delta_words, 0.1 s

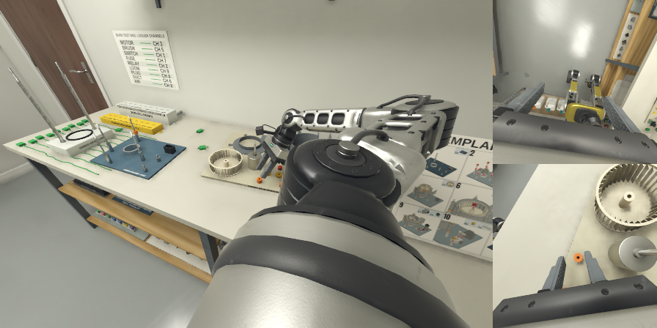R 57 414 490, -45 88 -14, -29 0 96, 36. L -304 41 -131, 0 100 0, 41 0 91, 110. Base. Head -66 38. Camera 483, 0 61 79, 100 0 0

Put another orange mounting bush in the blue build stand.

R down 10 tipaway 0 L right 0 E500500
